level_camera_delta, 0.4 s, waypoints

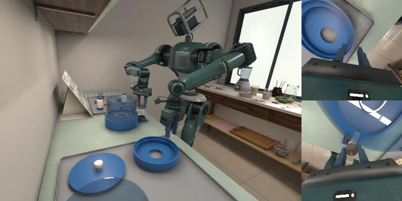R -40 303 894, 0 100 0, -90 0 43, 33. L 110 322 589, 0 100 0, 74 0 67, 36. Base. Camera 407, 2 28 96, 100 -6 0

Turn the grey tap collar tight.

R500500499501603499467 L500500500 B500500500
